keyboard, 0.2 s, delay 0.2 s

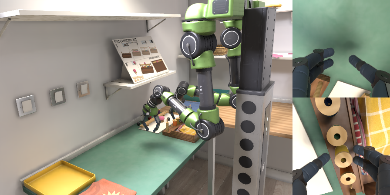R 181 606 1521, 7 100 -5, 70 -8 -70, 43, tips 0 -30 145, 12 30 146, -12 29 146. L -5 557 1271, -1 100 0, -96 -1 27, 27, tips 0 23 146, 12 -21 147, -12 -22 147. Base. Camera 670, -2 28 96, 100 6 0

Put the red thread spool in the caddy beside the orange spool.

R> d1 r14 L> x1
